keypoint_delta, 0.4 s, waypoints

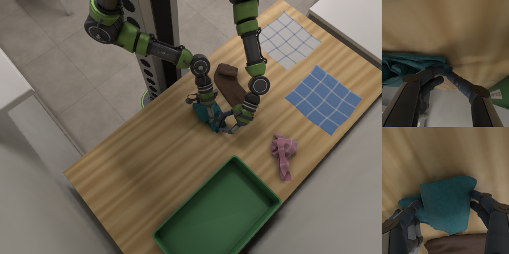R 71 945 411, 4 100 -9, -37 9 92, 94, tips 0 -56 146, 12 55 147, -12 54 147. L 135 942 333, -66 72 -19, 28 0 -96, 4, tips 0 11 146, 12 -10 146, -12 -10 147. Base. Camera 1750, 1 94 33, 100 -1 0

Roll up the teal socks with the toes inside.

R499500502492502522510497478t500512500i500489500m500489500 L500502500500499495498499504t500501500i500499500m500500500 B500500500
